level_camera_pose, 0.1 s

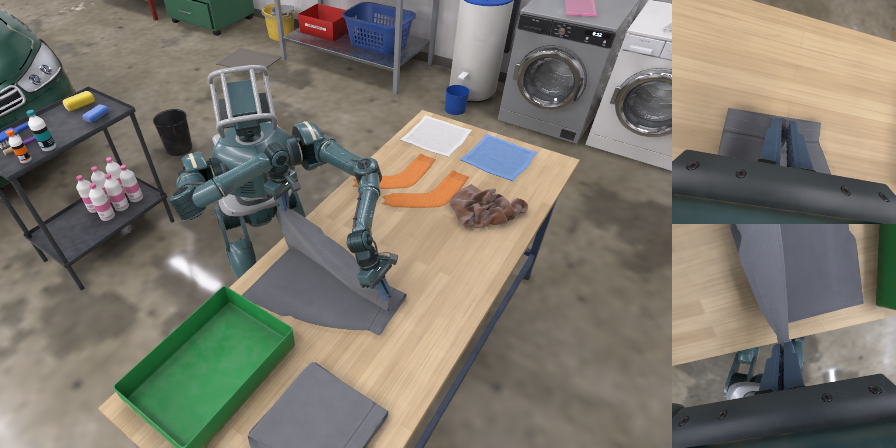R -220 1097 1229, 0 100 -1, -60 -1 -80, 3. L 104 1249 964, 39 87 -30, -59 -1 -80, 9. Base. Camera 1350, -3 69 72, 100 4 0
R445774557500600499440499420003 L526812491539587470441499420009 B500500500

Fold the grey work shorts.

R445775556500600499440499420001 L526813491539587470441499420005
